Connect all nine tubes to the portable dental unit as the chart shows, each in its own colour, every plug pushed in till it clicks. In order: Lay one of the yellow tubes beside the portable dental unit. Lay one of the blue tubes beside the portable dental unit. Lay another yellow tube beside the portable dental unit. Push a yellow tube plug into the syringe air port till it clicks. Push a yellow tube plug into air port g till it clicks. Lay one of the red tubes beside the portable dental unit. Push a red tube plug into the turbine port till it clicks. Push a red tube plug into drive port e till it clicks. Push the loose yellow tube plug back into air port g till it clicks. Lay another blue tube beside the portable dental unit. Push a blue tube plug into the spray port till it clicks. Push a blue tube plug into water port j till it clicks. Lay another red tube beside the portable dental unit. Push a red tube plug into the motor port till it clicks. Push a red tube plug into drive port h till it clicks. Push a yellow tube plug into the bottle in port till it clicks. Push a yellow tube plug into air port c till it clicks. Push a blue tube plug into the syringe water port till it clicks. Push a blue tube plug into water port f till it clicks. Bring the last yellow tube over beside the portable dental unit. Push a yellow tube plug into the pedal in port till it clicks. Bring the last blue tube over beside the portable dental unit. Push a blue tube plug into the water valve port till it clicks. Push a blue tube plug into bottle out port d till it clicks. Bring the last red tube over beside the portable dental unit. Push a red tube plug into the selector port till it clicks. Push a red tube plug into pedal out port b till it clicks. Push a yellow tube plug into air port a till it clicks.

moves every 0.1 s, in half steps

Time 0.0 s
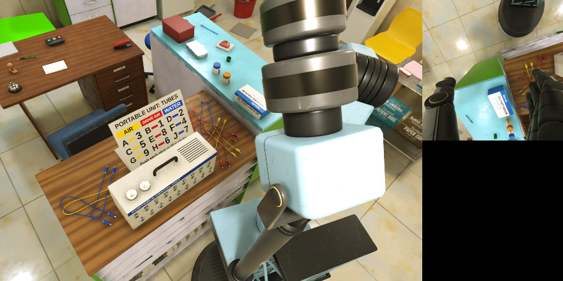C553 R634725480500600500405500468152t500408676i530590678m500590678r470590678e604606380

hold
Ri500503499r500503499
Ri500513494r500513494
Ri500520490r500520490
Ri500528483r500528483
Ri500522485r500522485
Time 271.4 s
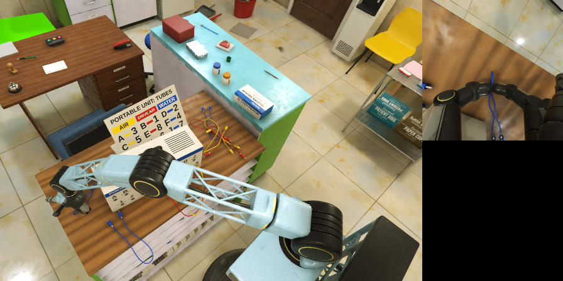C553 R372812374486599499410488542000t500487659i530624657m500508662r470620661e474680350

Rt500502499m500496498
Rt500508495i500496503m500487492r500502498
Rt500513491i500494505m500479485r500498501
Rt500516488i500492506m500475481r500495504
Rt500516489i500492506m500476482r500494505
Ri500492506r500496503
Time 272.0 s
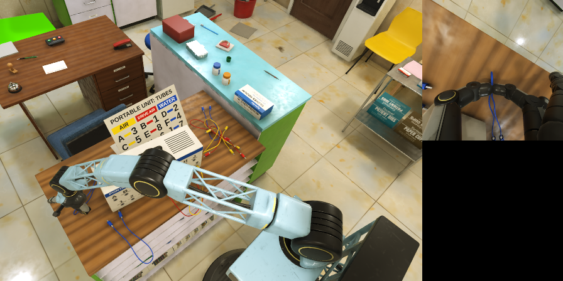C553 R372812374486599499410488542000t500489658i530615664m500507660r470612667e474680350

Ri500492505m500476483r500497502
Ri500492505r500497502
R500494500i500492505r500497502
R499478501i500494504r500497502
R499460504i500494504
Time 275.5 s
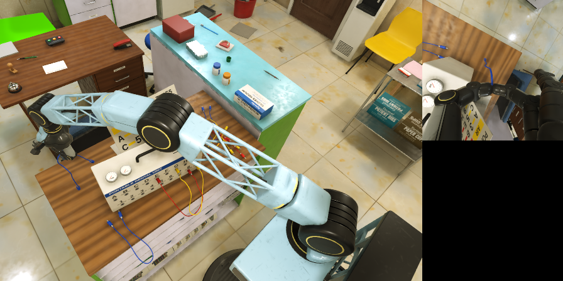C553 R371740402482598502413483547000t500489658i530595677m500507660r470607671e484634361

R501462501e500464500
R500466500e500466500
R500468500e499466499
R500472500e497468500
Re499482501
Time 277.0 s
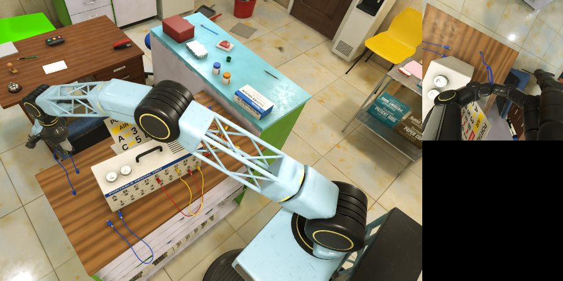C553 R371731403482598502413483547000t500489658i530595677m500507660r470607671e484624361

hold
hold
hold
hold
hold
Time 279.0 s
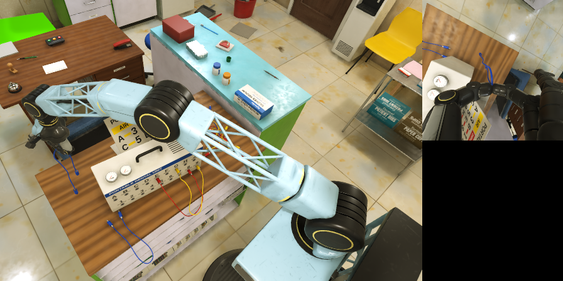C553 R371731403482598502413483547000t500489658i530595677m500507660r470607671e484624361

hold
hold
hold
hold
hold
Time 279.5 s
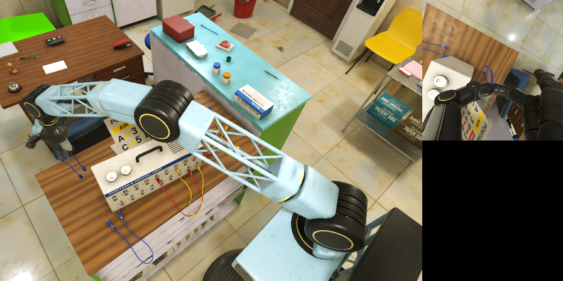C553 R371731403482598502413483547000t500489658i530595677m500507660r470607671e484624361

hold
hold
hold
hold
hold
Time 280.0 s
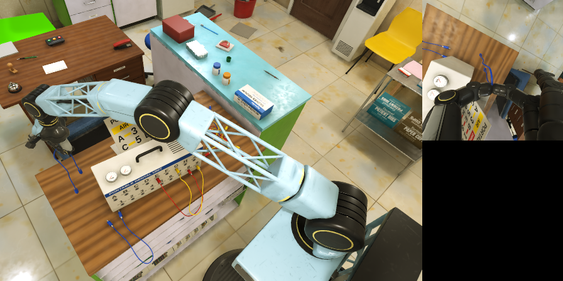C553 R371731403482598502413483547000t500489658i530595677m500507660r470607671e484624361

hold
hold
hold
hold
hold
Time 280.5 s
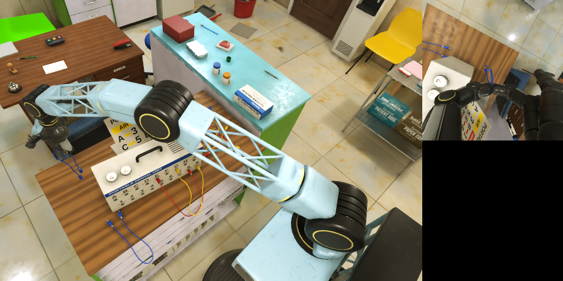C553 R371731403482598502413483547000t500489658i530595677m500507660r470607671e484624361

hold
hold
R503500497
R505500491500502500500
R510500481
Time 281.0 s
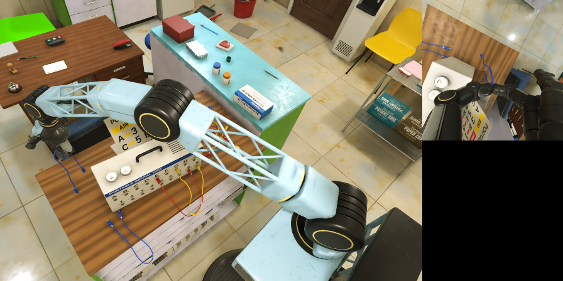C553 R371732401482598502414483548000t500489658i530595677m500507660r470607671e484623360

R515500473500502500500
R521500464500504500500
R525498457500504500500
R530500446500504500500
R534500436500506500500
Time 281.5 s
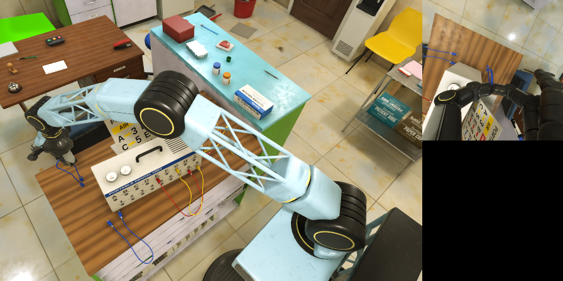C553 R378732389481598503416482551000t500489658i530595677m500507660r470607671e486611354

R540502427500506500500
R544502420500506500500
R552502417500508500500
R558504417500510500500
R562506427500510500500
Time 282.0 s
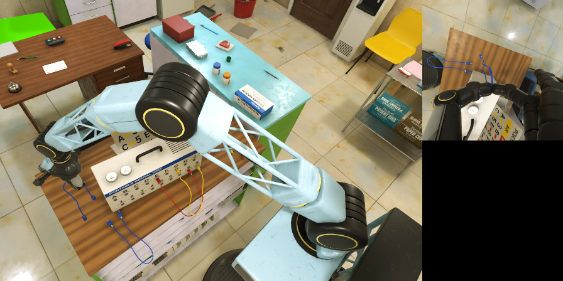C553 R391733367480598505420481557000t500489658i530595677m500507660r470607671e491595341

R567506439500508500500
R571508455500508500500
R576512467500510500500
R577514483500510500500
R578514500500510500500
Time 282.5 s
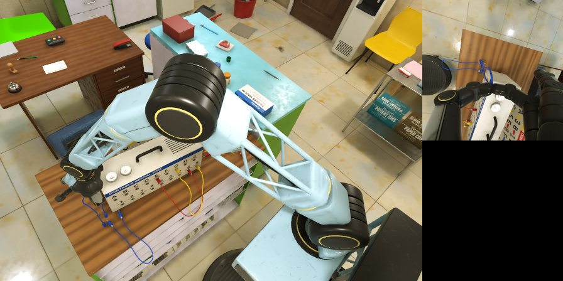C553 R412737358479598507426479564000t500489658i530595677m500507660r470607671e497583332

R580514515499508499500
R577514527499508499500
R569514533500508500500
R560514533500506500500
R552512533500506500500
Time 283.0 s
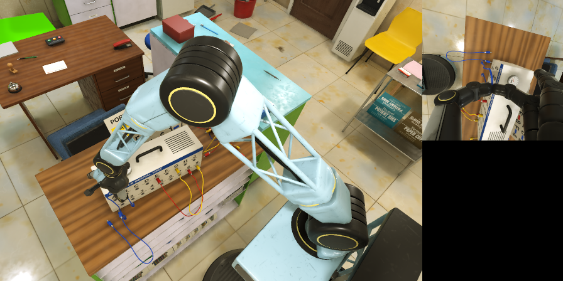C553 R430741365479597509431479569000t500489658i530595677m500507660r470607671e503577337

R543514533
R534530525499504499500
R529548516
R531554516
R539550520
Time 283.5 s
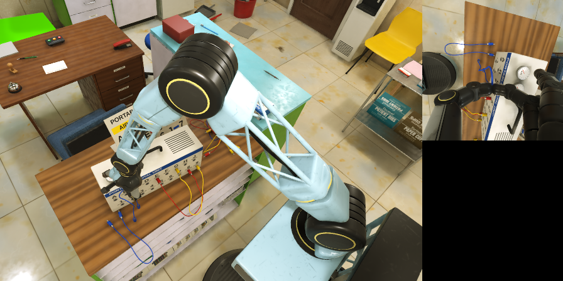C553 R440752372480598509432480571000t500489658i530595677m500507660r470607671e502581344

R549538530
R556528531
R555528506
R552536475
R546540450
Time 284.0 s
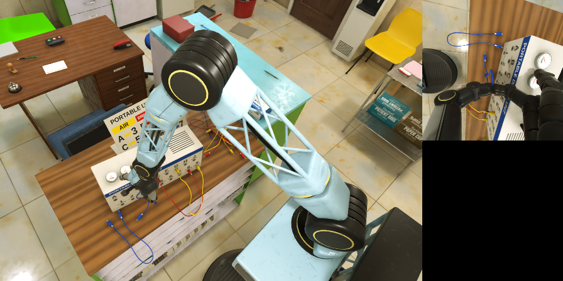C553 R454761372480598509433480571000t500489658i530595677m500507660r470607671e502584352

R541542434
R538542431
R538546431
R536550434
R533554437
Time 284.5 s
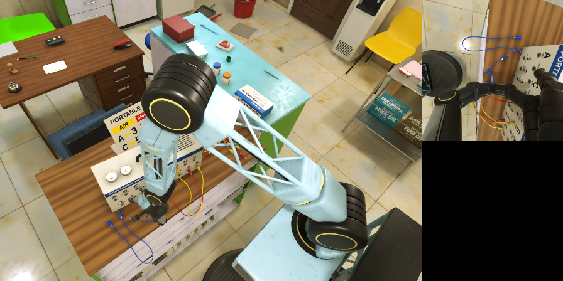C553 R464774354480598509433480571000t500489658i530595677m500507660r470607671e493592343

R531558439500500500500
R531560441
R530564443
R527566446
R520566453
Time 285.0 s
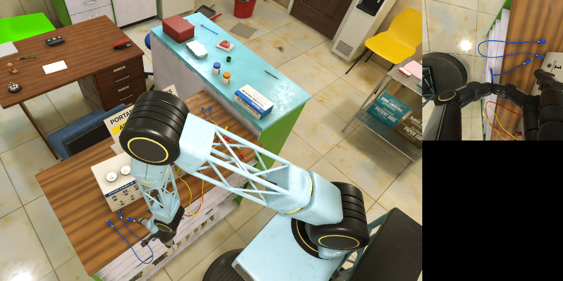C553 R472792339480598509433480571000t500489658i530595677m500507660r470607671e482608335

R516568460
R513572466
R511572469
R507568476
R504562484
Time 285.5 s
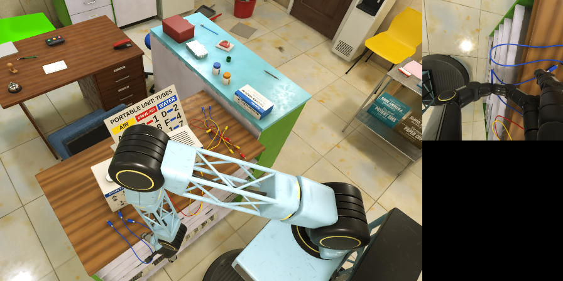C553 R474811330480598509433480571000t500489658i530595677m500507660r470607671e474628330

R501552496
R499540501
R500524503
R499510501
hold
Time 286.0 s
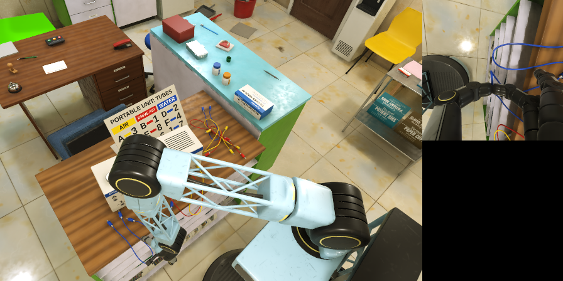C553 R474819330480598509433480571000t500489658i530595677m500507660r470607671e472638330

hold
hold
hold
hold
hold
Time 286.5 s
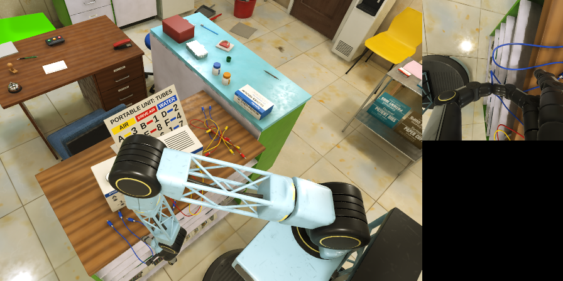C553 R474819330480598509433480571000t500489658i530595677m500507660r470607671e472638330

hold
hold
hold
hold
hold
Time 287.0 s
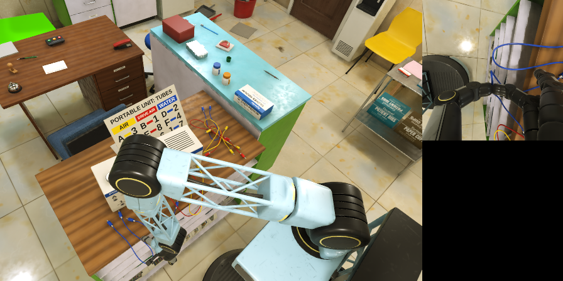C553 R474819330480598509433480571000t500489658i530595677m500507660r470607671e472638330

hold
hold
hold
hold
hold
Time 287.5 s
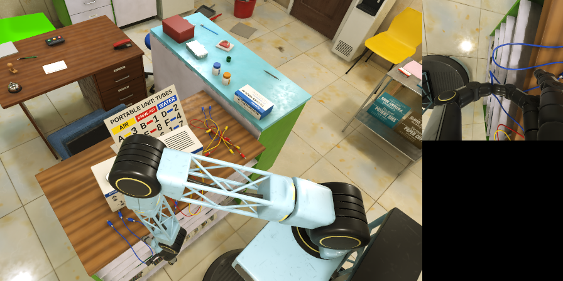C553 R474819330480598509433480571000t500489658i530595677m500507660r470607671e472638330

R495480511
R489458523
R484440534
R481432540
R478428543
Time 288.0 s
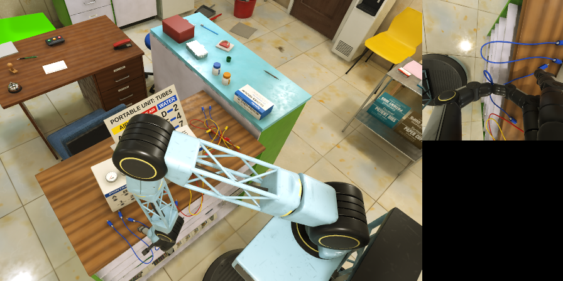C553 R470805338480597509433479571000t500489658i530595677m500507660r470607671e476625335

R480430544
R481434546
R480438544
R478440546
R478440546
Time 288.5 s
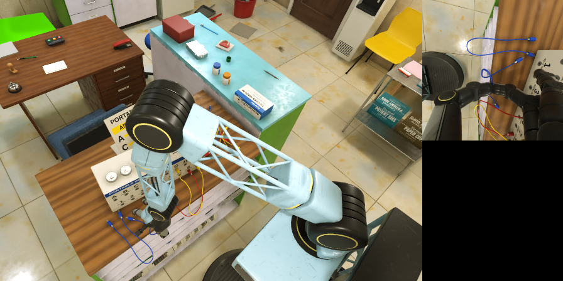C553 R464787350480598509433479571000t500489658i530595677m500507660r470607671e484607342

R478442546
R477442547
R477444550
R478446549
R478456546
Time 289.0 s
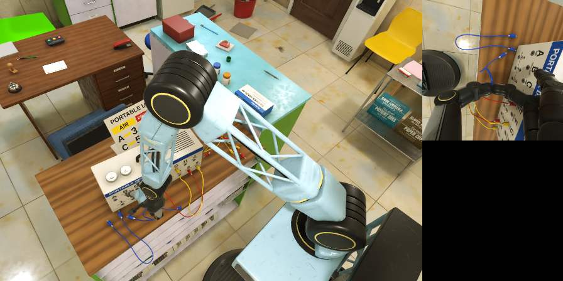C553 R458772363480598509433480571000t500489658i530595677m500507660r470607671e494593348

R478464540
R478468537
R478470537
R477472539
R480474539
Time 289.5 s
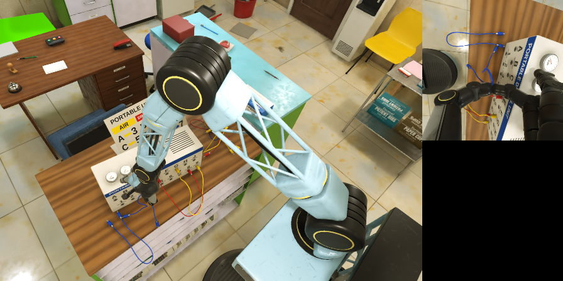C553 R452763374480598509433480571000t500489658i530595677m500507660r470607671e499588352

R481478534
R484482529
R488488519
R495494509
hold
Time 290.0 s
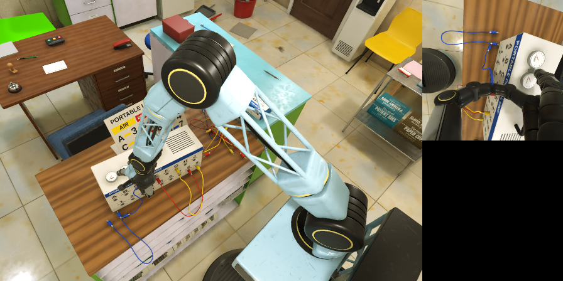C553 R449760379480598509433480571000t500489658i530595677m500507660r470607671e502586355

R500498500
hold
hold
hold
hold
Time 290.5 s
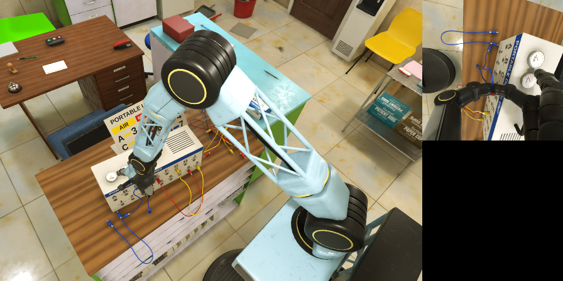C553 R449760379480598509433480571000t500489658i530595677m500507660r470607671e502586355

hold
hold
hold
hold
hold
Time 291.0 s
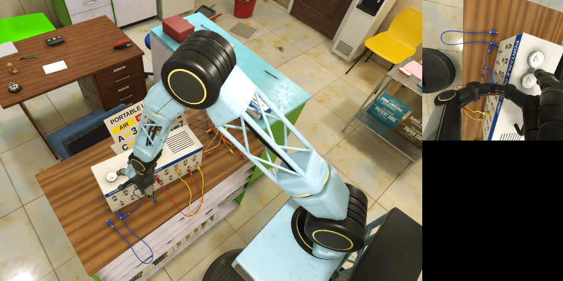C553 R449760379480598509433480571000t500489658i530595677m500507660r470607671e502586355

hold
hold
hold
hold
hold
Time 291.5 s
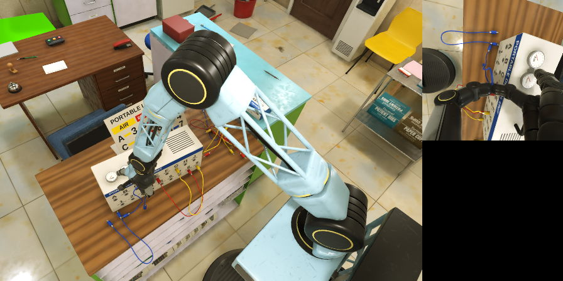C553 R449760379480598509433480571000t500489658i530595677m500507660r470607671e502586355

hold
hold
hold
hold
hold
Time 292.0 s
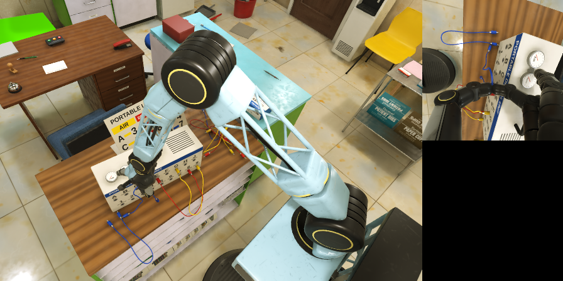C553 R449760379480598509433480571000t500489658i530595677m500507660r470607671e502586355

hold
hold
hold
hold
hold
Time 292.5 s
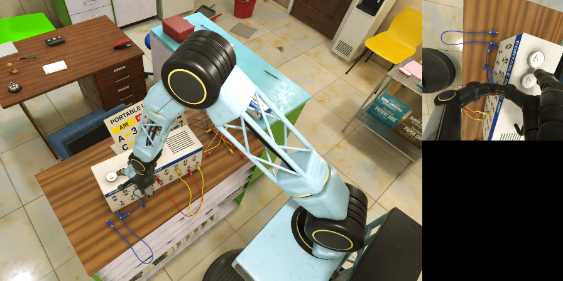C553 R449760379480598509433480571000t500489658i530595677m500507660r470607671e502586355

hold
hold
hold
hold
hold
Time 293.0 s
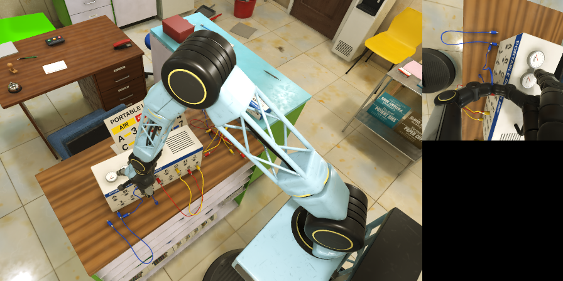C553 R449760379480598509433480571000t500489658i530595677m500507660r470607671e502586355

hold
hold
hold
hold
hold
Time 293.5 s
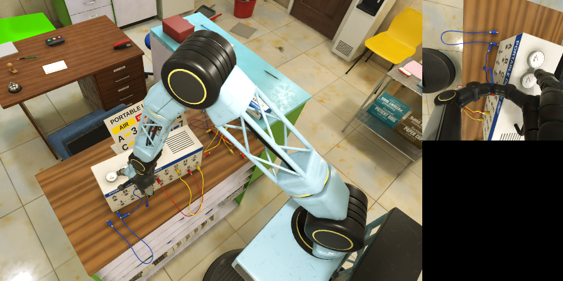C553 R449760379480598509433480571000t500489658i530595677m500507660r470607671e502586355

hold
hold
hold
hold
hold
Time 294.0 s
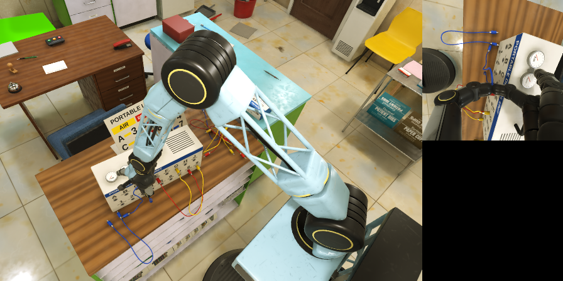C553 R449760379480598509433480571000t500489658i530595677m500507660r470607671e502586355

hold
hold
hold
hold
hold
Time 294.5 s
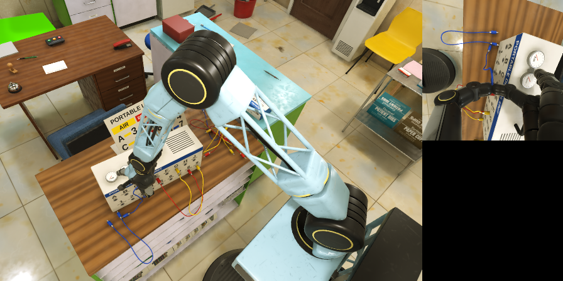C553 R449760379480598509433480571000t500489658i530595677m500507660r470607671e502586355

hold
hold
hold
hold
R500482506
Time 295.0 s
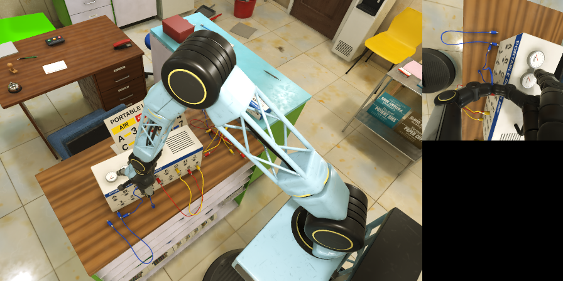C553 R449760379480598509433480571000t500489658i530595677m500507660r470607671e502586355

R500466514
R502456518
R502458518
R499464516
R500474511
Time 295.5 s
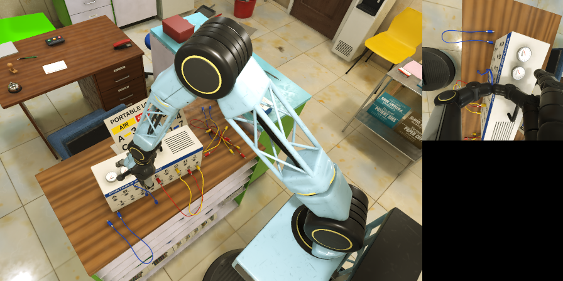C553 R449749384480597509433479571000t500489658i530595677m500507660r470607671e508579355

R499482507
R501488504
R500492503
R500494503
hold
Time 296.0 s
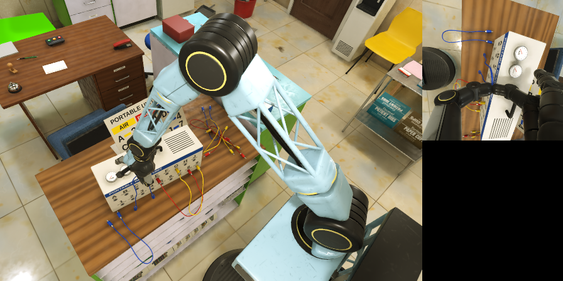C553 R449746385480598509433480571000t500489658i530595677m500507660r470607671e510577355

hold
hold
hold
hold
hold
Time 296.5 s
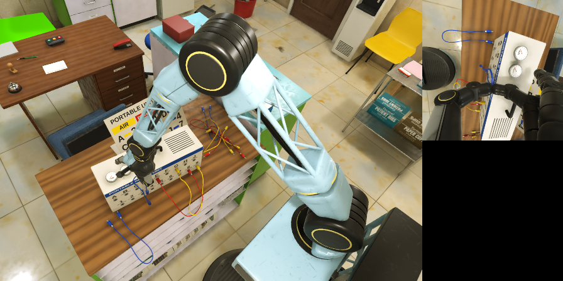C553 R449746385480598509433480571000t500489658i530595677m500507660r470607671e510577355

hold
hold
R491500492
R483500483
R478500482
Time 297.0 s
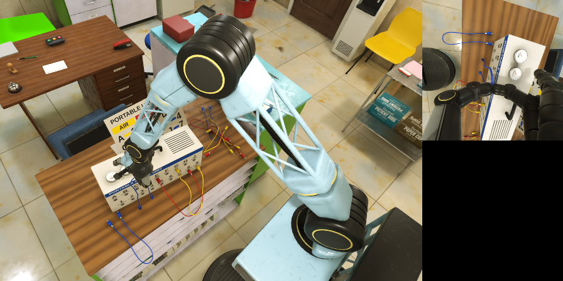C553 R446746382480598509433480571000t500489658i530595677m500507660r470607671e509577354

R477500483
R480502483
R481502482
R480500483
R480500483
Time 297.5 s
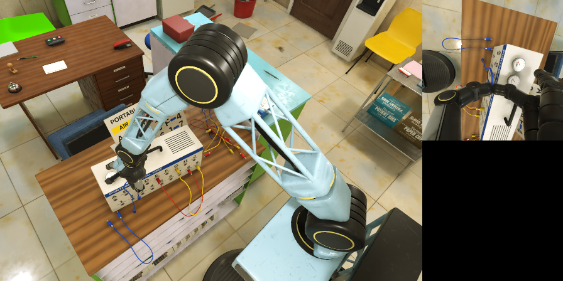C553 R441747378480598509433480571000t500489658i530595677m500507660r470607671e506579349

R486504489
R494508494
R499508499
R500508500
R500510500
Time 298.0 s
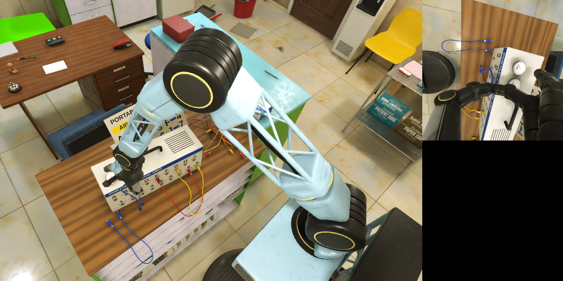C553 R439749377480598509433480571000t500489658i530595677m500507660r470607671e503581348

R501510501
R501510501
R501510499
R501510499
R501508501
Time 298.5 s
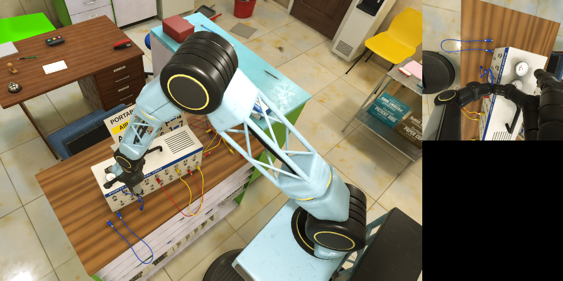C553 R439752376480598509433480571000t500489658i530595677m500507660r470607671e502583348

R510510504
R521514507
R530518507
R534520508
R533520509
